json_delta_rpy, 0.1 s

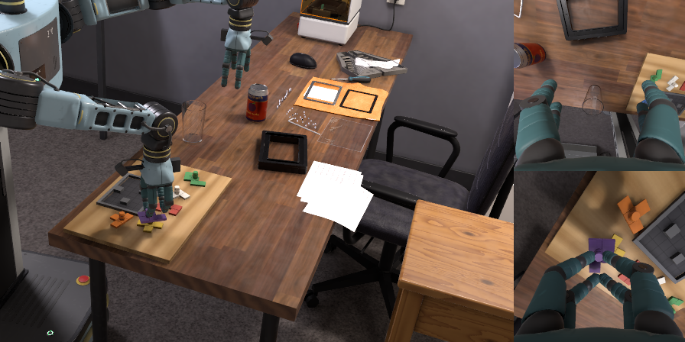R 482 -213 827, 0 -1 -100, -54 84 -1, 7, tips 19 -12 131, 19 11 131, -19 6 130, -19 -6 130. L 561 247 990, 0 0 -100, 0 -100 0, 112, tips 19 66 131, 19 -66 131, -19 -66 131, -19 66 131. Base. Camera 839 -1372 1659, -10 85 -51, 98 17 9

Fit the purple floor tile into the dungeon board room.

{"right": {"position": {"x": -12.4, "y": 15.9, "z": 0.2}, "rotation": {"roll": 0.4, "pitch": 0.1, "yaw": 9.2}, "grip": 0.00}}
